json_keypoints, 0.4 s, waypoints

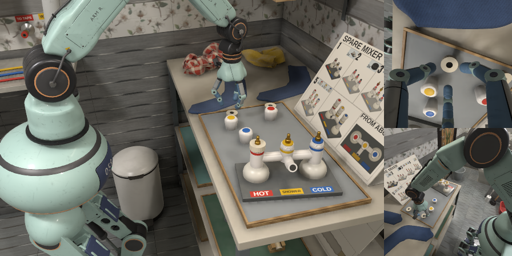R 457 229 72, 0 0 -100, 100 4 0, 48, tips 0 -32 147, 28 16 146, -27 16 146. Base. Camera 366 -806 645, -4 84 -54, 100 1 -6
{"arm": {"points": [456.9, 229.6, 192.3, 422.7, 228.2, 72.4, 490.5, 230.6, 72.2], "thumb": [0.0, -32.2, 146.6], "index": [27.8, 15.8, 146.2], "middle": [-27.3, 15.8, 146.3]}, "base": [0.0, 0.0, 0.000]}

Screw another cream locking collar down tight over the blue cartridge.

{"arm": {"points": [458.3, 232.0, 148.4, 424.5, 230.5, 28.3, 492.3, 233.9, 28.4], "thumb": [0.0, -33.1, 146.7], "index": [28.0, 15.4, 146.4], "middle": [-27.2, 15.6, 146.3]}}
